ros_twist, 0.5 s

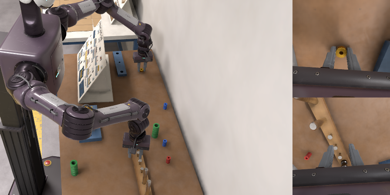R 500 -212 152, 0 0 -100, -100 0 0, 34. L 472 523 18, 0 0 -100, -96 -29 0, 24. Base. Camera 515 -1118 1401, 0 71 -70, 99 8 8

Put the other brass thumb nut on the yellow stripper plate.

right_twist: {linear: {x: 0.000, y: 0.000, z: 0.000}, angular: {x: 0.00, y: 0.00, z: 0.00}}
right_gripper: {position: 0.034}
left_twist: {linear: {x: -0.042, y: -0.145, z: 0.068}, angular: {x: 0.00, y: 0.00, z: 0.00}}
left_gripper: {position: 0.000}
cmd_vel: {linear: {x: 0.000, y: 0.000}, angular: {z: 0.000}}
